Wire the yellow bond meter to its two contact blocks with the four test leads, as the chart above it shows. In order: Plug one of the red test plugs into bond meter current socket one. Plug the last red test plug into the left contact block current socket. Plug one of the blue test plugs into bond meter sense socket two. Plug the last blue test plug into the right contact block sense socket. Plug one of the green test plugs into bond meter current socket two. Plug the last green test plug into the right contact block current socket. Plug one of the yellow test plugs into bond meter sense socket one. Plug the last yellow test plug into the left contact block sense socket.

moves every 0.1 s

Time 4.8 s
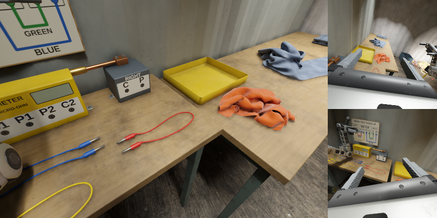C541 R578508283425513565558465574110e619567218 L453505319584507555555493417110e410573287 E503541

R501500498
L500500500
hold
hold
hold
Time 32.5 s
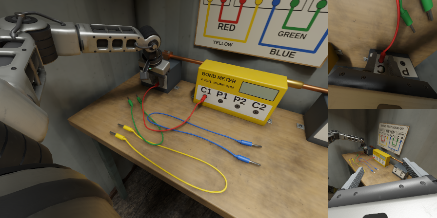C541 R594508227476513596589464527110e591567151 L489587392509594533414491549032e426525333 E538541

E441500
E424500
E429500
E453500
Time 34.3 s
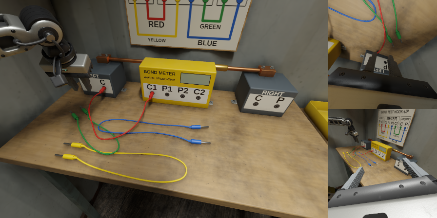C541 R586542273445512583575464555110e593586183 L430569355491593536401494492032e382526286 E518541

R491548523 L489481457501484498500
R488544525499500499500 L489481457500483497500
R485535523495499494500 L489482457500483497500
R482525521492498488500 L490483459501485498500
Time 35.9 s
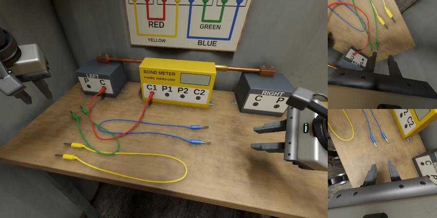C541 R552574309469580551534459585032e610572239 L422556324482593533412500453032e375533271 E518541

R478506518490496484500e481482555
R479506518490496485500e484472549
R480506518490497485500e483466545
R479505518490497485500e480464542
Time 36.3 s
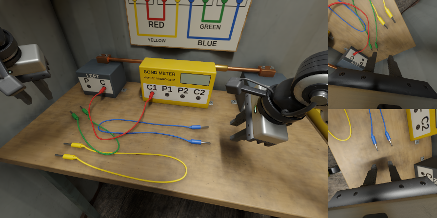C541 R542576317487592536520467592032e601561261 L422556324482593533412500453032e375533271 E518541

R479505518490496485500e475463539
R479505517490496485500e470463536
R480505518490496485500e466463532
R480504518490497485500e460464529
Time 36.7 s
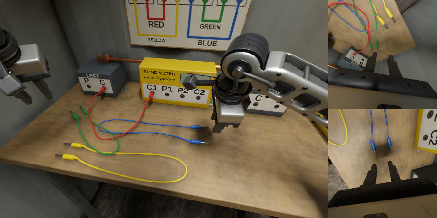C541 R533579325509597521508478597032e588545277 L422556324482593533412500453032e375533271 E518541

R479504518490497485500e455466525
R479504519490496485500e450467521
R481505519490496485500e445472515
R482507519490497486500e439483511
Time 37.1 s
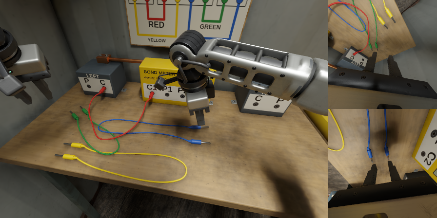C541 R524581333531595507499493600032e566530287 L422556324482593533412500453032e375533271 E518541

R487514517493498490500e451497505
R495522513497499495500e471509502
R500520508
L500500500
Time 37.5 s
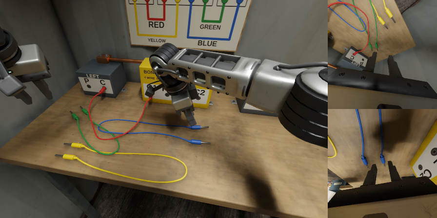C541 R521588338540591500497501600032e551532288 L422556324482593533412500453032e375533271 E518541

R500502501
hold
hold
hold
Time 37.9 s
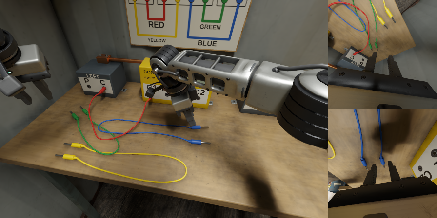C541 R521589339540592501497500600032e551532288 L422556324482593533411500453032e375533271 E518541

R504508500
R508517500
R509520500500501500500
R508517500
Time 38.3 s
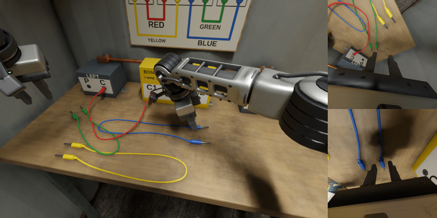C541 R524594339540592501497500600032e553535288 L422556324482593533412500453032e375533271 E518541

R505512499
R503506500
hold
hold
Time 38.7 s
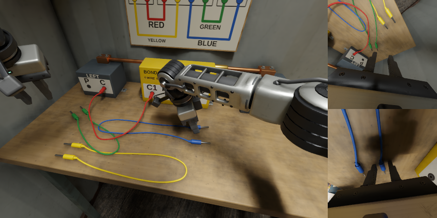C541 R525598339540592501498500600032e554537288 L422556324482593533412500453032e375533271 E518541

R500500500500500500468
hold
hold
hold
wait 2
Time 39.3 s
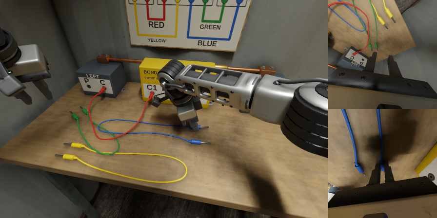C541 R525598339540592501498500600012e554537288 L422556324482593533412500453032e375533271 E518541

R497491502501492501500
R495482504502485501500
R495482505502483501500
R494487507502482502500
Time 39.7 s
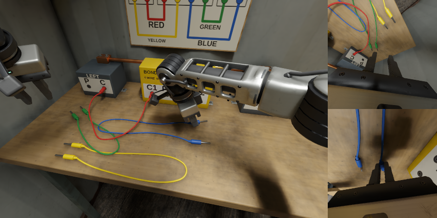C541 R524592340538592510480498598012e557533288 L422556324482593533411500453032e375533271 E518541

R495492507502482502500
R496495506502483502500
R496496506502483502500
R495496506502482502500
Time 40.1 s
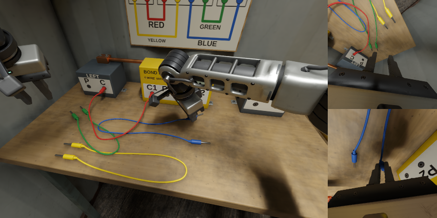C541 R522589343531593522455494589012e562530287 L422556324482593533411500453032e375533271 E518541

R495497505502482502500
R495497506502483502500
R495497506502483501500
R495497506502483501500
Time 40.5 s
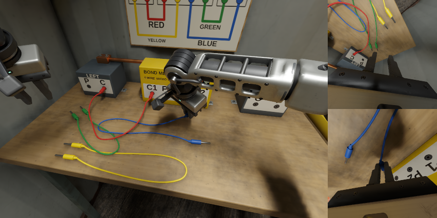C541 R519588345521592532433490573012e566529287 L422556324482593533412500453032e375533271 E518541

R494498506502482502500
R495498506502482502500
R495498506502483502500
R494498506502483502500
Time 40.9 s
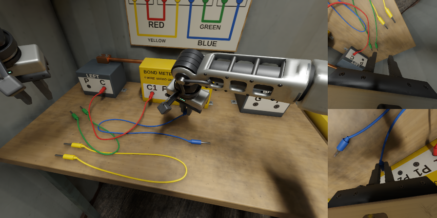C541 R517587348509592539416486553012e571529286 L422556324482593533412500453032e375533271 E518541

R494498505502482502500
R495498506502483502500
R495498506502483502500
R495499507502484502500
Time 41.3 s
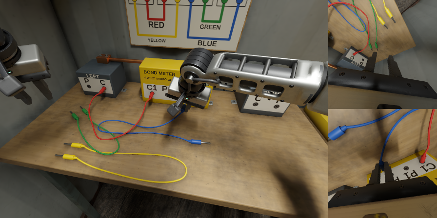C541 R515586351496591542406483528012e575530285 L422556324482593533412500453032e375533271 E518541

R496502511501489501500
R497503516500495500500
R498502512500498500500
hold
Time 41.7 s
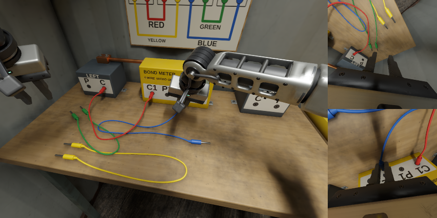C541 R513587356491590542403482518012e573532285 L422556324482593533412500453032e375533271 E518541

hold
hold
R501500504
R502500509
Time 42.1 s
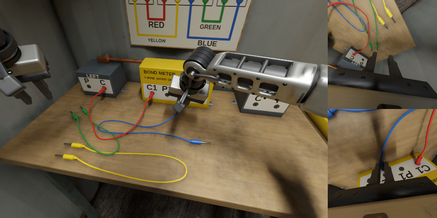C541 R514587356491590542403482518012e573532285 L422556324482593533412500453032e375533271 E518541

R502500514
R503500518
R504501520
R504502521501500500500
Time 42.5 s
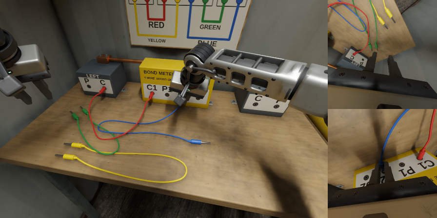C541 R514587363490591541403482518012e568533287 L422556324482593533412500453032e375533271 E518541

R504502520
R503502517
R502502512
R502501511
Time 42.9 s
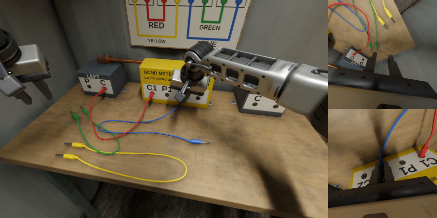C541 R515588366490591540403482518012e564534288 L422556324482593534411500453032e375533272 E518541

R501500504
R500499498
R500499497
hold
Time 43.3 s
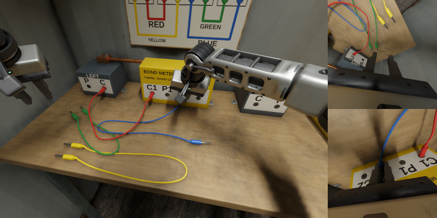C541 R515587365490590543403481517012e567533286 L422556324482593533412500453032e375533271 E518541

hold
hold
R500498497500500500520
hold
hold
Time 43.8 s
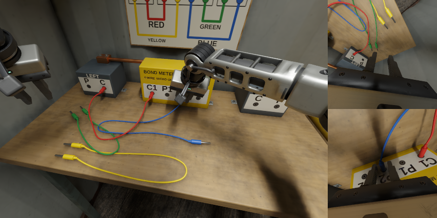C541 R515587365490590543403481517032e567533287 L422556324482593533412500453032e375533271 E518541

hold
R500501501
hold
hold
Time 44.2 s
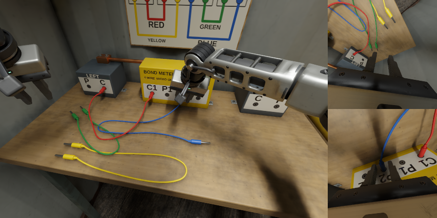C541 R515587365490590543403481517032e567533287 L422556324482593533411500453032e375533271 E518541

hold
R501489488
R502479478499502500500
R502482479499508500500
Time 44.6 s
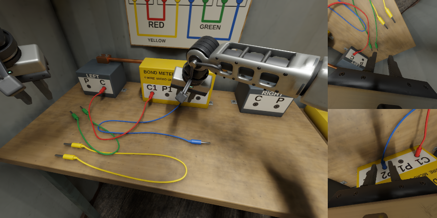C541 R516581359492590543404481520032e571530286 L422556324482593533411500453032e375533271 E518541

R501492484498515499500
R501498487497519499500
R501499487497519499500
R502500487497519499500
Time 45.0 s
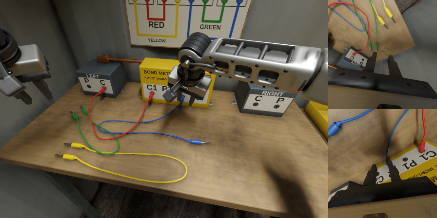C541 R516580353504592540413484546032e570527286 L422556324482593533412500453032e375533271 E518541

R502499487497519499500
R501500487497519499500
R501501486497518499500
R501501486498518499500
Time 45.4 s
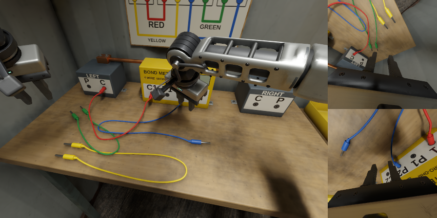C541 R517580347516593533429488570032e567525286 L422556324482593533412500453032e375533271 E518541

R501501486498519499500
R500501486497519499500
R500501486497519499500
R501501486497519499500
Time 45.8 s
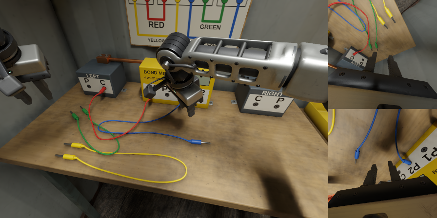C541 R517581341526594523452491587032e563525287 L422556324482593533412500453032e375533271 E518541

R500501486497518499500
R500501486497519499500
R500500486498519499500
R500501485498519499500e495507501
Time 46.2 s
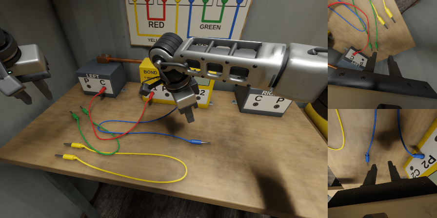C541 R517581335532594512479495598032e559525287 L422556324482593533412500453032e375533271 E518541

R500501485497518499500e495507501
R500501486497518499500e494496500
R500502485498518499500e495492500
R500504483498514499500e500493499
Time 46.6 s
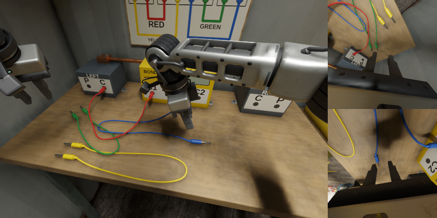C541 R517582328535594499506499600032e557525288 L422556324482593533412500453032e375533271 E518541

R501506482498509500500e504492499
R501504489499505500500
hold
hold
R500500500
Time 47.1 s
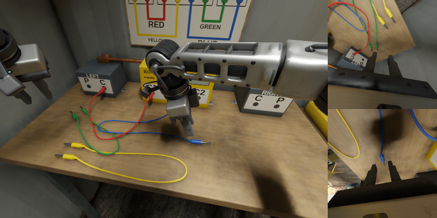C541 R517583324535594495512500599032e558523287 L422556324482593533411500453032e375533271 E518541

R501503499
R506517499
R512530499
R513531499
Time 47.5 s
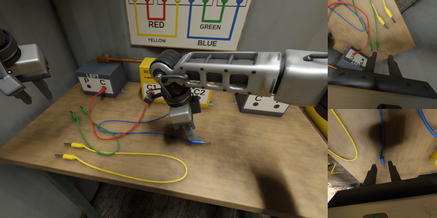C541 R520590324535594495512500599032e560526287 L422556324482593533411500453032e375533271 E518541

R510525499
R505515499
R503508499
hold
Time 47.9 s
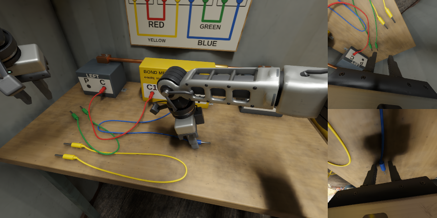C541 R523598323535594495512500599032e563530287 L422556324482593533412500453032e375533271 E518541

hold
R500499500500500500468
hold
R500500500
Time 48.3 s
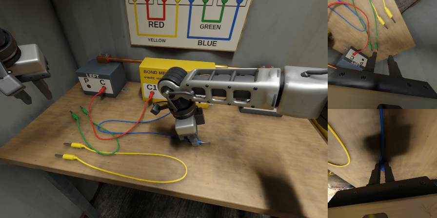C541 R523598323535594495512500599013e563530287 L422556324482593533412500453032e375533271 E518541

hold
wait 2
R498483501500494500500
R497467502500488500500
R505460503500484500500
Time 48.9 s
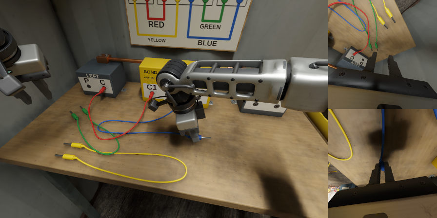C541 R522591324535594499503500600013e563526287 L422556324482593533412500453032e375533271 E518541

R516464504499482499500
R526477506499481499500
R532491506499482499500
R534497507499482500500
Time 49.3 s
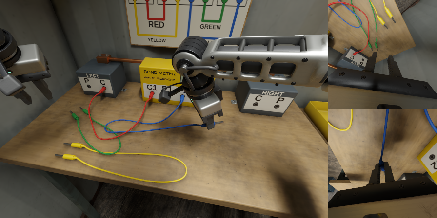C541 R533580326535593508476501597013e574519284 L422556324482593533411500453032e375533271 E518541

R535499507499481500500
R535500506499481499500
R535501506500482499500
R535500506500482500500
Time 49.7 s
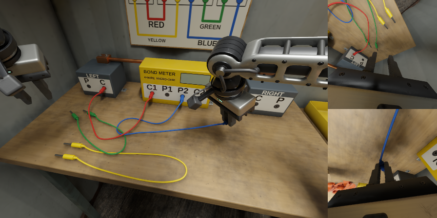C541 R548580329532593517449502586013e588518278 L422556324482593533411500453032e375533271 E518541

R535500506499482500500
R534500506499481499500
R534500506499481499500
R534500506500482499500
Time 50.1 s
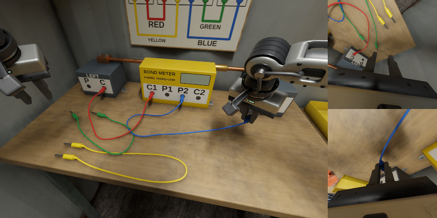C541 R563580331527593524427504568013e600518269 L422556324482593533411500453032e375533271 E518541

R535500506500482500500
R534500506499481500500
R534500506499481499500
R534500506500481499500
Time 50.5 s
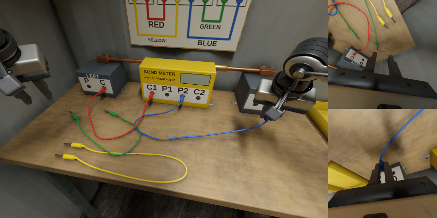C541 R578580334520593530411504545013e609520260 L422556324482593533412500453032e375533271 E518541

R534500506500481499500
R533503507499482499500
R531508509499485500500
R522515512500491500500
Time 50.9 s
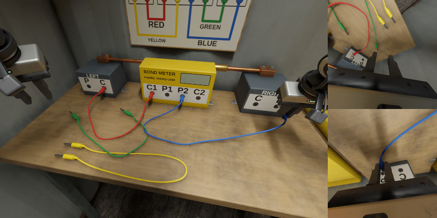C541 R593582337512594533402505521013e614523253 L422556324482593533412500453032e375533271 E518541

R513519512
R505513508
hold
R500500500
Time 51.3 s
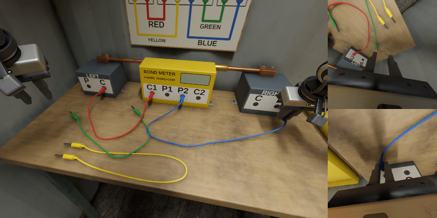C541 R596587341511593534402505518013e614526255 L422556324482593533412500453032e375533271 E518541

hold
hold
R500500504
R501500509
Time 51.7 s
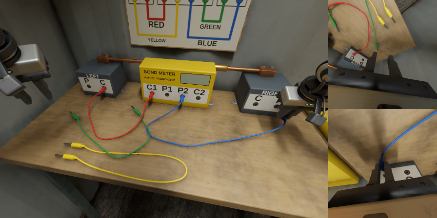C541 R596587342511593534402505518013e613526255 L422556324482593533412500453032e375533271 E518541

R502500514
R503500518
R504501520
R504501521
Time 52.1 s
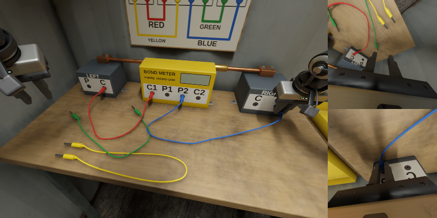C541 R597587349511594533402505518013e610527261 L422556324482593533412500453032e375533271 E518541

R504502519
R503503516
hold
R503502511
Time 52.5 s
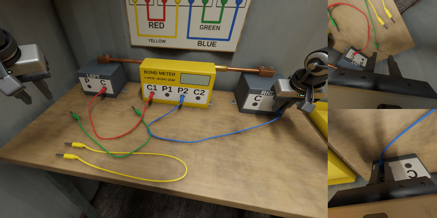C541 R598587351511594531402505518013e607528265 L422556324482593534411500453032e376533272 E518541

R502501505
R500500499
R500500498
hold
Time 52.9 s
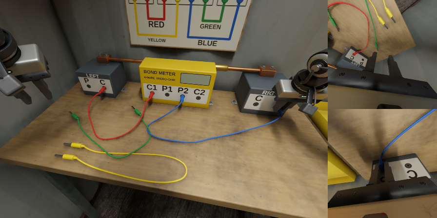C541 R598587350511594533402505518013e608527262 L422556324482593533412500453032e375533271 E518541

hold
R500499499501499500519 L501500500
hold
hold
R499500500 L499500500
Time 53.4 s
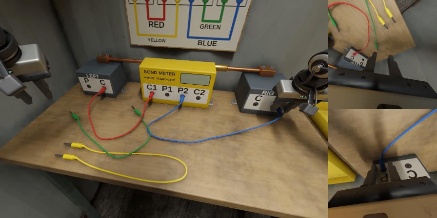C541 R598587350511594534402505518032e609527262 L422556324482593533412500453032e375533271 E518541

hold
hold
hold
R500487491e505490493 L500512510500494500500
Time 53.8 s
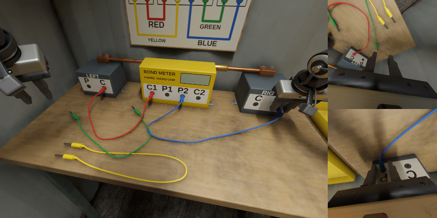C541 R597587350511593534402505517032e609528262 L422556324482593533411500453032e375533271 E518541

R501475480500501500500 L499524521500488500500
R504473467500505500500 L499531528501485500500
R507479456500508501500 L499534531501483500500
R510483451501509501500 L499535532501482500500
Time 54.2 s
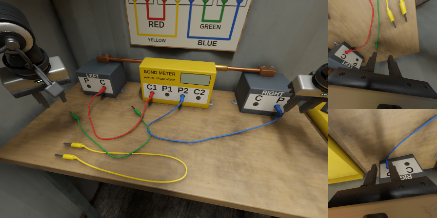C541 R599577336513593534403505524032e616521250 L422568335475593529424500436032e378530278 E518541

R511485450501510501500e512498474 L498535531501483500500e512490524
R511486450500511501500e516497456 L498532526501488500500
R512486449501510501500e514499453 L498525521501494500500
R512487448500510501500e511502453 L499515511
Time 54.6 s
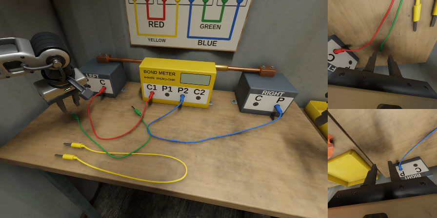C541 R604570314517593533408503538032e624521230 L421582347470592524437500423032e382527286 E518541

R511487449500510501500
R511487449500511501500 L500500500500500500500
R511486449500511501500
R512486449500510501500 L500500500
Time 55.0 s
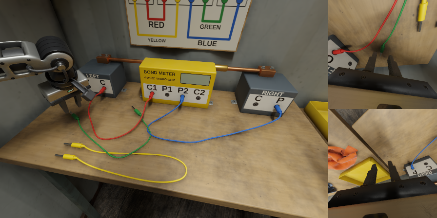C541 R609564292521593531415502552032e626524210 L421583348470592524437500422032e383527287 E518541

R512487449500510500500
R511487449500511500500
R511487451500510501500
R510488458500509501500
